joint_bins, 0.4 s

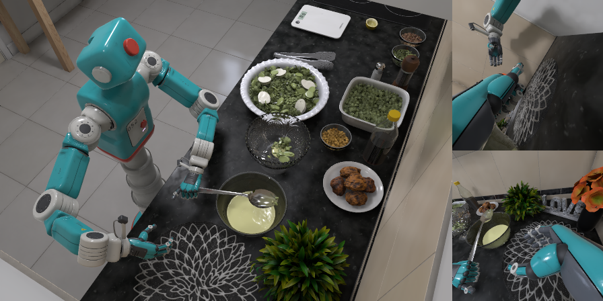R joints 65 73 -37 74 -62 74 -149, 385 -286 1100, 0 86 -50, 96 -13 -23, 41, tips 10 6 82, 14 56 82, 3 56 82, -8 56 81, -18 58 72. L joints 56 15 -66 93 72 -35 -28, 341 -134 960, 20 -51 -84, -6 85 -53, 0, tips 36 -66 51, 15 -31 37, 3 -30 35, -8 -28 32, -20 -28 31. Torso joints 381. Camera 719 -502 1936, -31 49 -82, 88 48 -4

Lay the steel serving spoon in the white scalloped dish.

128 128 128 128 128 128 128 166 128 128 128 128 128 128 128 128 128 128 128 128 128 128 128 128 128 128 133 122 126 137 0 128 128 128 128 128 128 128 128 128 128 128 128 128 128 128 128
